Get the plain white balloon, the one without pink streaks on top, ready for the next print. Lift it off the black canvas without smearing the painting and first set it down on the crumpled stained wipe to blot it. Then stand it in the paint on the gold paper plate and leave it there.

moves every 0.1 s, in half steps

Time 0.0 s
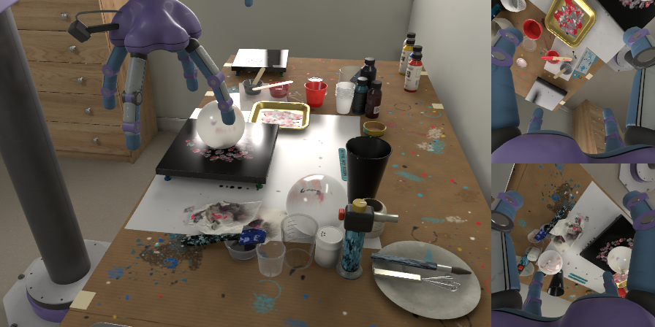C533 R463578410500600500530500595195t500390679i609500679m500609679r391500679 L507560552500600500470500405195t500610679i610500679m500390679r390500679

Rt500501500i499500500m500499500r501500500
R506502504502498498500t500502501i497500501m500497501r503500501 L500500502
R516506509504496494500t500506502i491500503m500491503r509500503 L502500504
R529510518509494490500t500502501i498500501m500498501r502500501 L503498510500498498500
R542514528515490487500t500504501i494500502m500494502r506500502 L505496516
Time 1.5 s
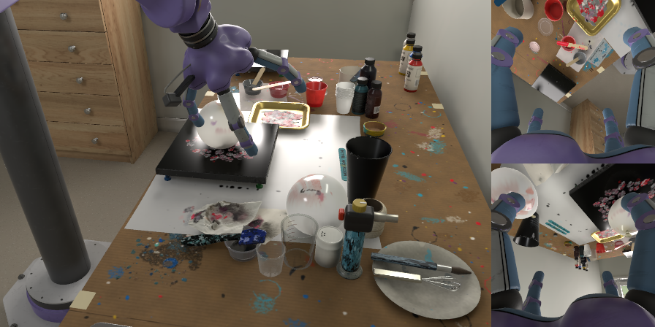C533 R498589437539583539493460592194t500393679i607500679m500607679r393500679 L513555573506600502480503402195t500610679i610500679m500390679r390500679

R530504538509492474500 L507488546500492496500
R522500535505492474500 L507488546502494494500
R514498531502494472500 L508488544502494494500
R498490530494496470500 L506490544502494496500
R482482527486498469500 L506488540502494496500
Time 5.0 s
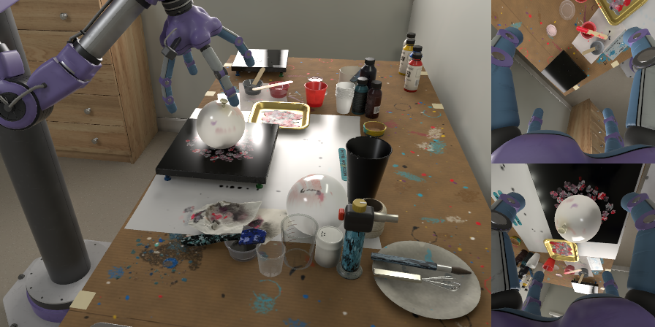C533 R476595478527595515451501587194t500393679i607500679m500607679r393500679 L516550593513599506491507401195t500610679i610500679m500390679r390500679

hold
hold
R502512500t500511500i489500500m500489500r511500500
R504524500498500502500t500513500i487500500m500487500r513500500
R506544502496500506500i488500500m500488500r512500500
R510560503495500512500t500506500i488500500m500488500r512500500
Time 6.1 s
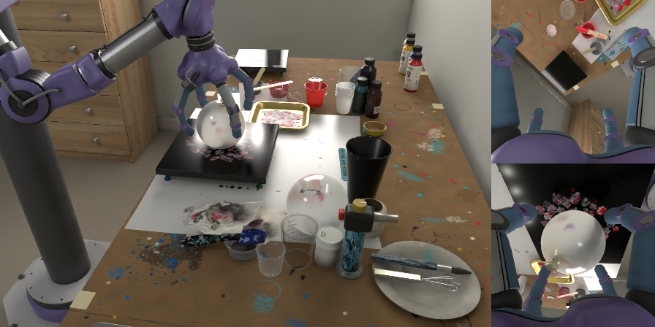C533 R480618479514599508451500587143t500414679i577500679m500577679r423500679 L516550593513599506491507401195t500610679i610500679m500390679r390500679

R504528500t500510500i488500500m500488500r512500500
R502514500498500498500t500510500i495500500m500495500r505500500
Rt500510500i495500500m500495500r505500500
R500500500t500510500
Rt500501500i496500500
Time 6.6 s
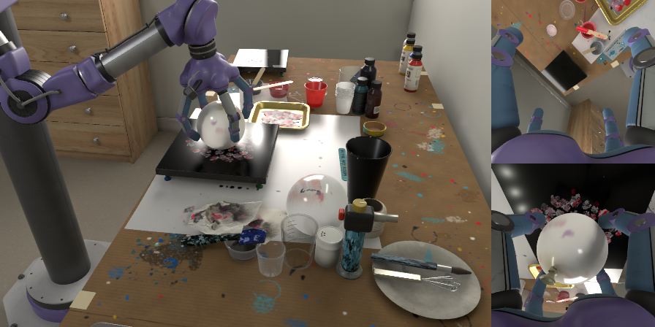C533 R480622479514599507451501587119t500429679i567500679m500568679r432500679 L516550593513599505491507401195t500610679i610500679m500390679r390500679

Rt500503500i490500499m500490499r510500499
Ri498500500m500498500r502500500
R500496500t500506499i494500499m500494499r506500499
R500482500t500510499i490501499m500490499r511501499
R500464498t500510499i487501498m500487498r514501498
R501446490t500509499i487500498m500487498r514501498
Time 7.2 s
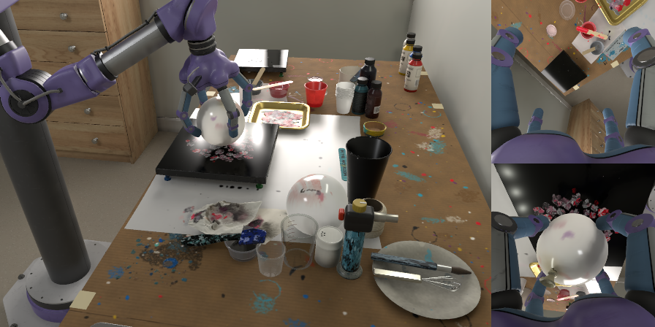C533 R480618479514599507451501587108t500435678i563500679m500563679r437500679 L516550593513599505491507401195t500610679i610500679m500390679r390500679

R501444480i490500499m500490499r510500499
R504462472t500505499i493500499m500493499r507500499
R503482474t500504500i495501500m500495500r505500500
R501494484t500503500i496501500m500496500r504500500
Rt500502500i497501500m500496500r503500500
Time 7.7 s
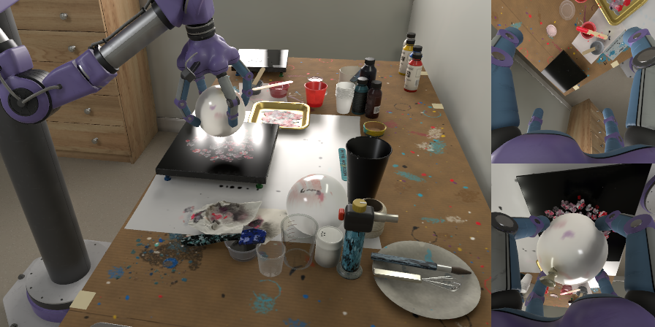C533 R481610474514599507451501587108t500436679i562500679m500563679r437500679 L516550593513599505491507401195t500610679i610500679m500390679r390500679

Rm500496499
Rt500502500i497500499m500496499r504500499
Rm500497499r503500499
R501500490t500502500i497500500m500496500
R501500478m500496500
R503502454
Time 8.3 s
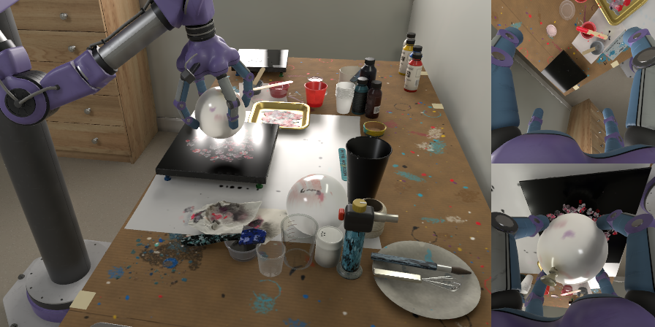C533 R481610471514599507451501587111t500434679i565500679m500565679r435500679 L516550593513599505491507401195t500610679i610500679m500390679r390500679

R506502434i495500499m500494499r506500499
R507500414t500504499i494500499
R507500404t500504500r506500500
R506500396
R508498394t500503500i496500500m500495500r505500500
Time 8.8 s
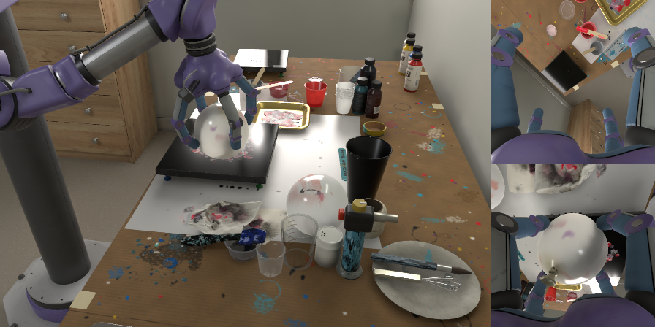C533 R483610447514599507451501587110t500435679i564500679m500565679r435500679 L516550593513599505491507401195t500610679i610500679m500390679r390500679

R508502394r504500500
R508506396t500502500m500496500
R505524402
R505540410i496500499
R504562434
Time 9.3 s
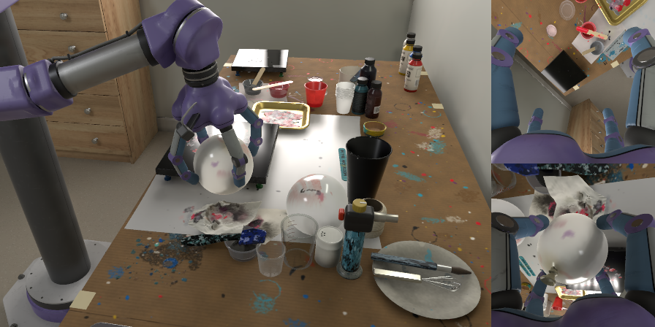C533 R485616422513599507451500587111t500434679i564500679m500565679r435500679 L516550593513599505491507401195t500610679i610500679m500390679r390500679

R502574462
R501570486
R500554498r504500499
R500538502
R500528502
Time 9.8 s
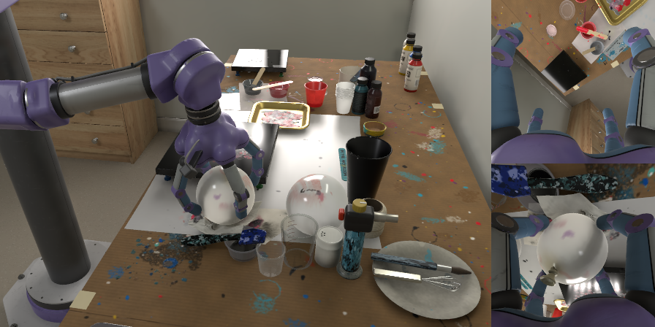C533 R485630419514599507451501587111t500434679i564500679m500565679r435500679 L516550593513599506491507401195t500610679i610500679m500390679r390500679

R500516500
hold
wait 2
Rt500500499i499500500m500498500r502500500
Rt500494500i506500500m500505500r495500500
Rt500490500i511500500m500511500r490500500
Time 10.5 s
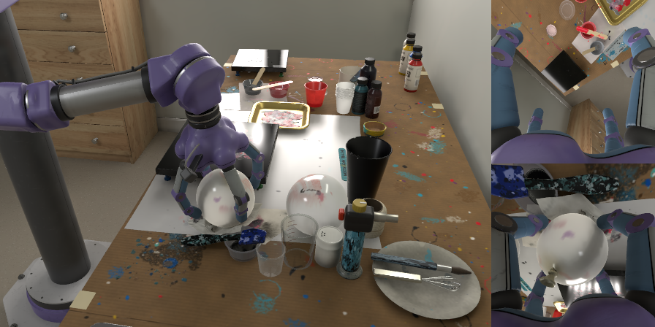C533 R485632419514599507451501587115t500432679i566499679m500567679r433499679 L516550593513599505491507401195t500610679i610500679m500390679r390500679

Rt500490500i511501500m500511500r489501500
hold
Rt500498500r496500500
hold
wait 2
Rt500509500i491500500m500491500r509500500
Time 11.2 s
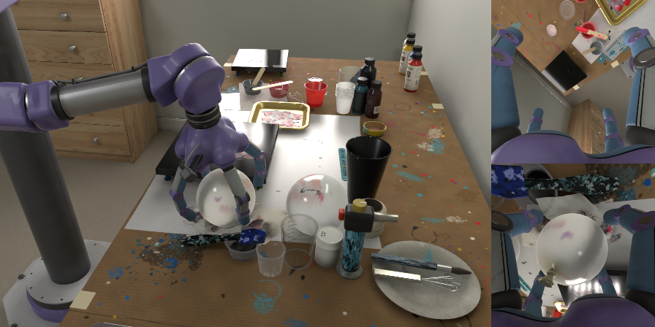C533 R485632419514599507451501587134t500423679i577500679m500577679r423500679 L516550593513599505491507401195t500610679i610500679m500390679r390500679

Rt500511500i488500500m500489500r512500500
Rt500511500m500489500
Rt500503499i495500499m500496499r504500499
Rt500507499i491500499m500491499r510500499
Rt500510498i486500498m500486498r514500498
R500496500
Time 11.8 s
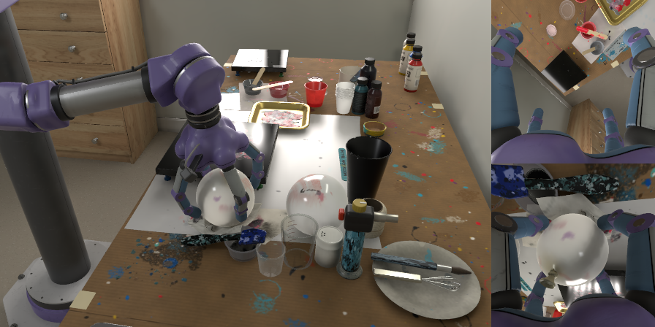C533 R485632419514599507451501587110t500435679i564500679m500565679r435500679 L516550593513599505491507401195t500610679i610500679m500390679r390500679

R500484500t500509499r512500499
R500464500t500506500i492500499m500492499r508500499
R500440502t500505500i495500500m500494500r506500500
R502424504t500503500i496500500m500495500r504500500
R503418512i497500500m500496500r504500500
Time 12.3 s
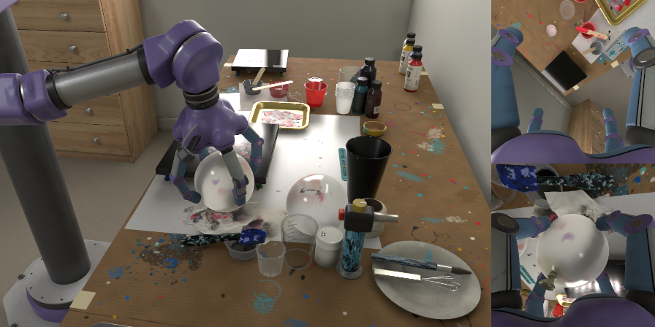C533 R485620420514599507451501587107t500437679i563500679m500564679r437501679 L516550593513599505491507401195t500610679i610500679m500390679r390500679

R507430518t500503500m500496500r503499500
R509454525i497500499m500496499
R509480523t500502499m500497499r503499499
R505494514
Ri497500500
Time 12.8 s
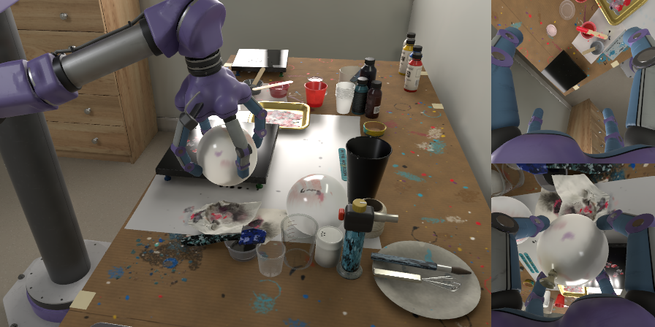C533 R486610424514599507451501587111t500435679i564500679m500566679r435500679 L516550593513599506491507401195t500610679i610500679m500390679r390500679

Rt500503500r504500500
hold
Rt500504500i495500500m500495500r505500500
R503500510
R509500525
R515500551i496500499r504500499
R522500573m500496499
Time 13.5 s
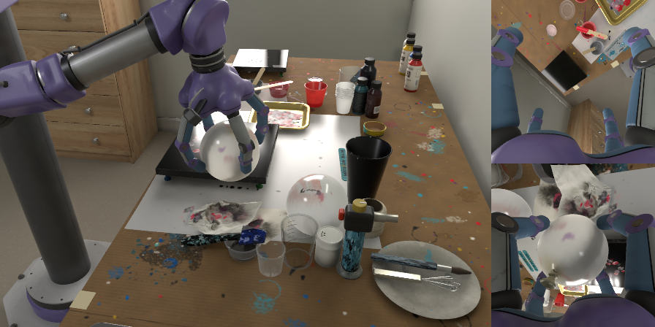C533 R488610430514599507451501587110t500436679i564500679m500566679r435501679 L516550593513599506491507401195t500610679i610500679m500390679r390500679

R529500594t500503500
R534500604i497500500
R536500610
R536500612
R534500610
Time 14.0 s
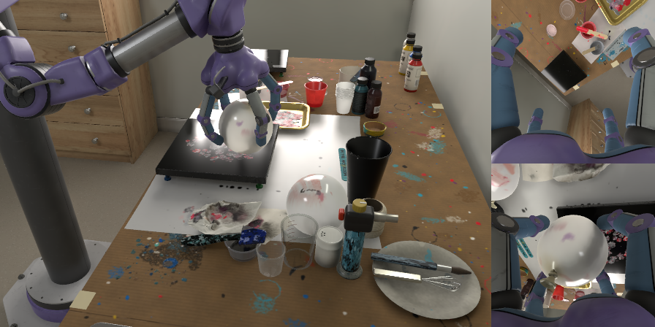C533 R496610456514599507451501587111t500435679i565500679m500566679r434501679 L516550593512599506491507401195t500610679i610500679m500390679r390500679

R534500610
R536500610
R536500610
R534500610
R534500610
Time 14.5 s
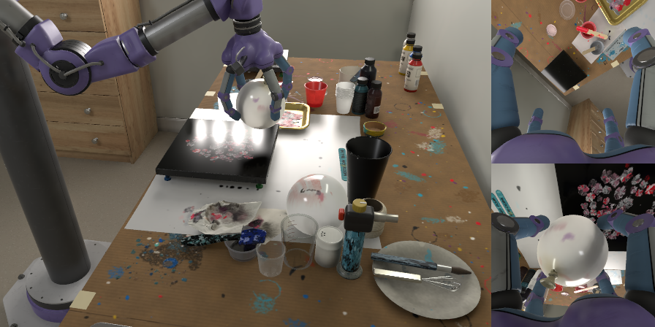C533 R505610485513599507451501587111t500435679i565500679m500566679r434501679 L516550593512599506491507401195t500610679i610500679m500390679r390500679

R534500610
R534498608
R534500610
R536502610
R534514606
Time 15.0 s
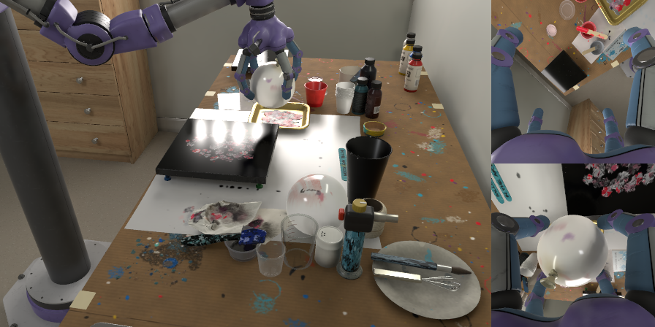C533 R514610513513599507451501587111t500435679i565500679m500566679r434501679 L516550593512599506491507401195t500610679i610500679m500390679r390500679

R533528600
R526556580
R517578553
R509580523
R504564506
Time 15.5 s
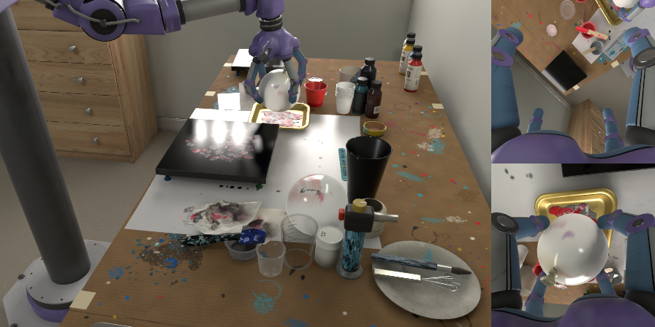C533 R520624531513599506450501587111t500435679i565500679m500566679r434501679 L516550593513599506491507401195t500610679i610500679m500390679r390500679

R502548498
R500536496
R500520496
hold
hold
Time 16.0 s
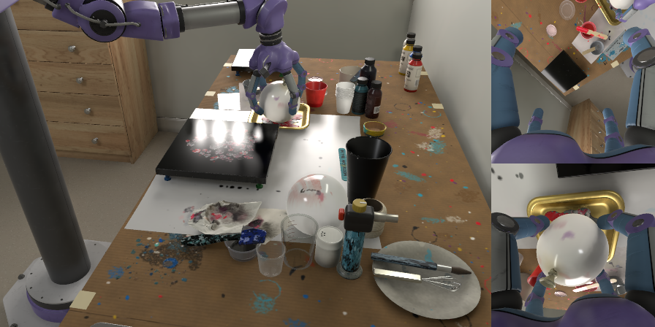C533 R520632531514599507451501587111t500435679i565500679m500566679r434501679 L516550593513599505491507401195t500610679i610500679m500390679r390500679

Rm500497500
hold
Rt500502500i497500500r503499500
Rt500497500i503500500m500502500r497499500
Rt500490500i510500500m500509500r490499500
Rt500487500i513500500m500512500r488500500
Rt500489499r490500500
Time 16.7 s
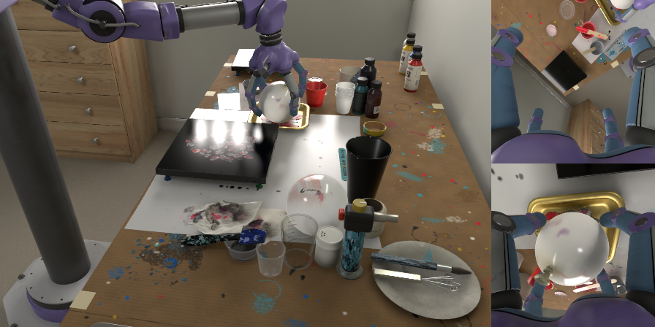C533 R520632531514599507451501587127t500426680i573500679m500573679r427500679 L516550593513599505491507401195t500610679i610500679m500390679r390500679

hold
Rt500499500r498500500
hold
R500496500
R498486500
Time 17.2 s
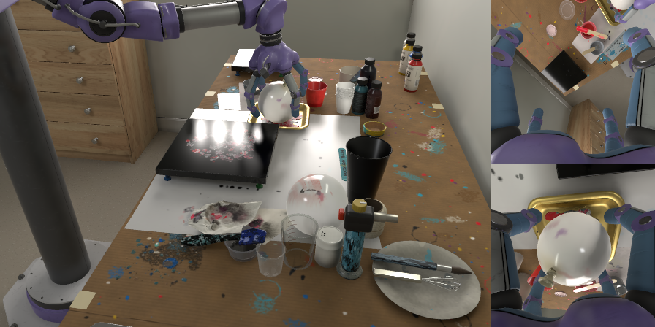C533 R520632531514599507451501587137t500421679i579500679m500578679r421500679 L516550593513599505491507401195t500610679i610500679m500390679r390500679

R496470500
R494450498
R490434495
R488420493
R486414493
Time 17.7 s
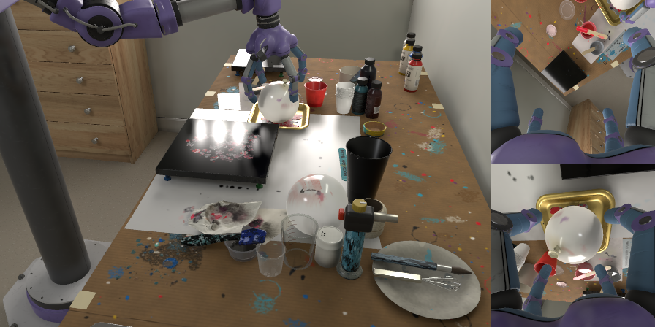C533 R518618530515599507451501587137t500422679i579500679m500578679r421500679 L516550593512599505491507401195t500610679i610500679m500390679r390500679

R488418495
R490434497500500502500
R494452498
R496470498
hold
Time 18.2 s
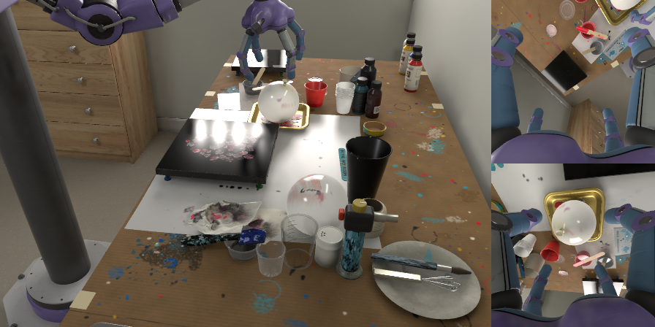C533 R516603529514599507451501587137t500422679i579500679m500578679r421500679 L516550593513599505491507401195t500610679i610500679m500390679r390500679

R500498500
hold
hold
hold
hold
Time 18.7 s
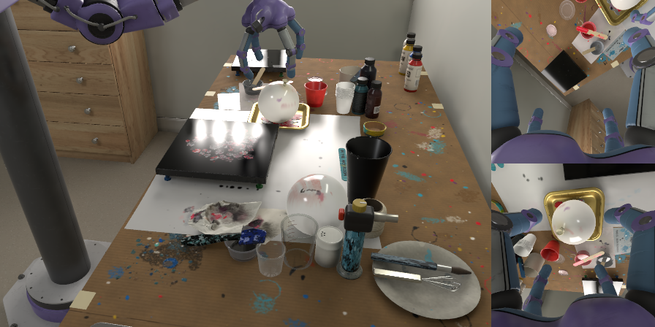C533 R516602529514599507451501587137t500422679i579500679m500578679r421500679 L516550593513599505491507401195t500610679i610500679m500390679r390500679

hold
hold
hold
hold
hold
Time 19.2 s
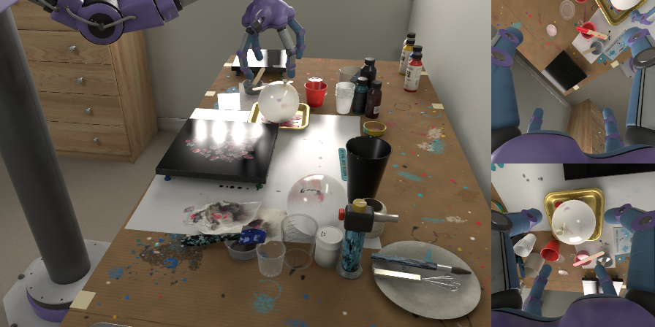C533 R516602529514599507451501587137t500422679i579500679m500578679r421500679 L516550593513599505491507401195t500610679i610500679m500390679r390500679

done
